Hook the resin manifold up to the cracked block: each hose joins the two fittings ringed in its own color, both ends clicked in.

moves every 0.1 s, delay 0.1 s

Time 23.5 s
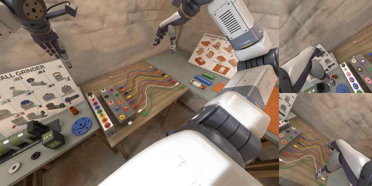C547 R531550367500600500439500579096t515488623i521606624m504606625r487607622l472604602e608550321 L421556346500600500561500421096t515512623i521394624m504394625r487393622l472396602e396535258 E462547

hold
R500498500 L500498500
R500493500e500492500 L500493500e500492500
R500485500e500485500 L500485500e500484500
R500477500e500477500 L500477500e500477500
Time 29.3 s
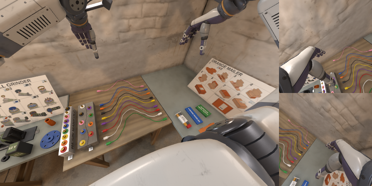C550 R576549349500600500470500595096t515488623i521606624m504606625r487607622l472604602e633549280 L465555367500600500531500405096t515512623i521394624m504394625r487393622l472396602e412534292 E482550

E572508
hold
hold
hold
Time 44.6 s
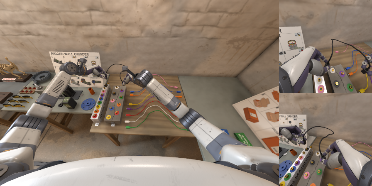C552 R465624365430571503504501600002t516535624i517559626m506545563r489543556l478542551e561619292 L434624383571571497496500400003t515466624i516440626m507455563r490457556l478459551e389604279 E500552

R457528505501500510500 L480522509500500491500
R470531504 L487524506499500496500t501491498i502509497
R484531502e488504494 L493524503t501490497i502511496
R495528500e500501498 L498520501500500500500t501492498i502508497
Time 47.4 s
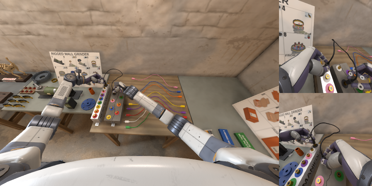C552 R452645367425566505504497600002t517535624i518559625m506545562r489543556l478542551e552623288 L428640386580560495496498400002t515465624i516441625m507455563r490457556l478459551e397608283 E500552

Ri501479491
hold
R500502501
hold
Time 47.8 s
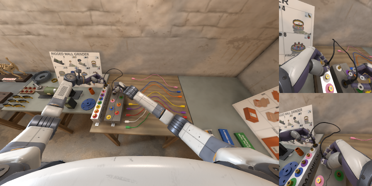C552 R452645367425566505504497600002t517535624i516559625m506545562r489543556l478542551e552623288 L428640386580560495496498400002t515465624i516441625m507455563r490457556l478459551e397608283 E500552

hold
hold
hold
R500505500500498499500t502523491i504477490 L499505499500498501500t503477491i505523490
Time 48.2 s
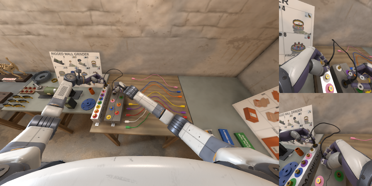C552 R452645367425566505504497600002t517535624i516559625m506545562r489543556l478542551e552623288 L428640386580560495496498400002t515465624i516441625m507455563r490457556l478459551e397608283 E500552

R500508500500495499500t503526489i505475488 L499508498500496501500t503475489i505526488
R500511500499492499500i505474488 L499510498499492500500t503474489
R500512501499490499500t502526489 L500511498499490500500
R500512501499493499500 L500511498499493500500
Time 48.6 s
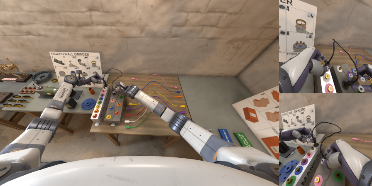C551 R452646367425566499495496600001t518535624i516558625m506545562r489543556l478542551e554620292 L428641386580560503505498400001t516465624i516441625m507455563r490457556l478459551e395611279 E500552

R500512500 L499511499
R499512498498504499500 L499511500498504501500
R499511498498509499500 L500510501498510501500
R499511498498510499500 L500509501499510501500
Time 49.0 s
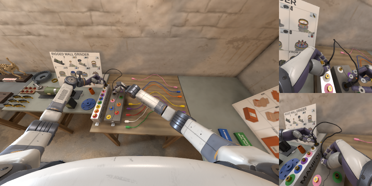C551 R452647367424565503500496600001t519535624i516558625m506545562r489543556l478542551e553621291 L428641386580560499500498400001t517465624i517441625m507455563r490457556l478459551e396610281 E500552

R499511498499507498500t499526489 L500509501499508501500
hold
hold
R500511500498501499500
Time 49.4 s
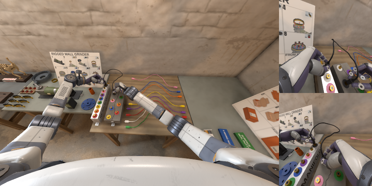C551 R452647367425566506504495600001t518535624i516559625m506545562r489543556l478542551e551623288 L428641386580560496496499400001t517465624i517441625m507455563r490457556l478459551e397609284 E500552

L500509499
Lt500475489i504527487
hold
hold
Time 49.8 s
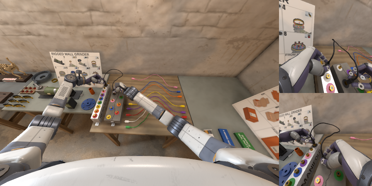C551 R452647367424565506505496600001t518535624i516559625m506545562r489543556l478542551e551624288 L428641386580560496496499400001t517465624i517441625m507455563r490457556l478459551e397609284 E500552

hold
hold
R499507500 L500506500
R499504500t498520492i504479491 L500503500t500481493i502521491
R499503500t499507498i501493498 L500502500t500493498i500507498
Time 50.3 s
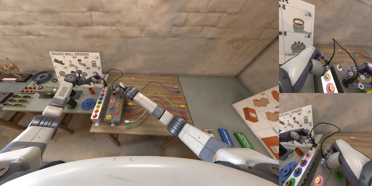C552 R452646367425566506505496600002t518535624i516559625m506545562r489543556l478542551e551623288 L428641386580560496496498400002t516465624i517441625m507455563r490457556l478459551e397609283 E500552

R499502499t501499500i500501500 L499501500t501501500i501499500
Rt501497500i499503500 Lt501503500i501497500
R499501500 L500501500i501498500
R499498500e502496504 L500498500
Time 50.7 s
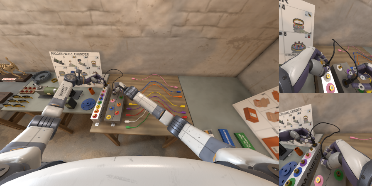C552 R452647366425566506505497600006t518532624i516562625m506545562r489543556l478542551e552623287 L428641385579561495496497400006t516468624i517438625m507455563r490457556l478459551e397609283 E500552

R499494500e502496505 L501495500
R499491500 L501491500
R499489500 L501490500
R499490500 L500491501
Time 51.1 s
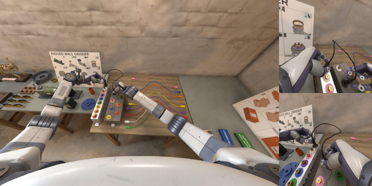C552 R452644366425566505505497600006t518532624i516562625m506545562r489543556l478542551e552622288 L429638386579561495496497400006t516468624i517438626m507455563r490457556l478459551e396608282 E500552

R500495500t499499500m500500502r500499501l500499501 L500495501t500501500i499500500m500501503r500501502l500501501
R500498501t498499500r500499502 Lt499501500m500501507r500503504l501503503
Ri499501500m500499507r500498506l501498505 Li498499500m500502508r500502506l501502505
Rt498499500m500497506r500499504l501499503 Lm500500506r500501504
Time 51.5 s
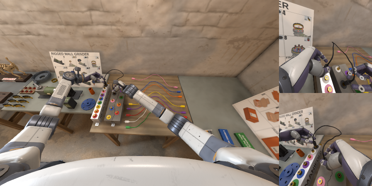C552 R452642367425566505505497600007t517531624i516562625m506545565r490542558l478541552e552622289 L429637386579561495496497400007t516469624i516438626m507457569r490460560l479461554e396608283 E500552

Rm500499507r501498504l501499506 Lm500499504r500500502
Rm500501504r500499505 Lm500500502r500500502l500500502
R500501499t499504500i501495500m500501505r500499505l501499504 L501501500m500500502r500500502
R501501499 L502501499m500500502r500500502l500500502
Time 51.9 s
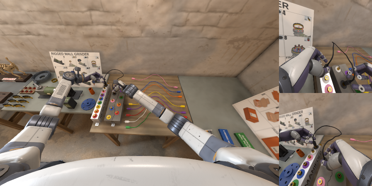C552 R452642366425566505505497600007t516531624i515563625m506544572r490540564l479539558e552622289 L429637386579561495496497400007t515469624i515437626m507457573r490459563l478461557e396608283 E500552

L503501499t499497501i500506500r500500503l501500502
R502501500t500503500i501495500
Rt500503500i500495500 Lt500496500i501506500
Ri500495500 Lt500494500i501506500l500500501
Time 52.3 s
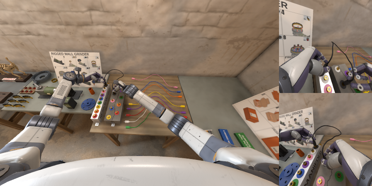C552 R452642366425566505505497600000t515536624i516556626m506544575r490540566l479539559e553622289 L429637386579561495496497400001t515466625i516442626m507456574r490460566l479461559e396608282 E500552

R499500500t500503501i500501500 Lt500494500i501506500
Rt500501500i501496499 Lt500495500i501506499
Rt500506498i501492497m500500498r500501499l500501499 Lt500497499
Rt501508497i502488496m500500497r500500497l501500497 Lt501489496i502513496m500500498r500500498l500499498
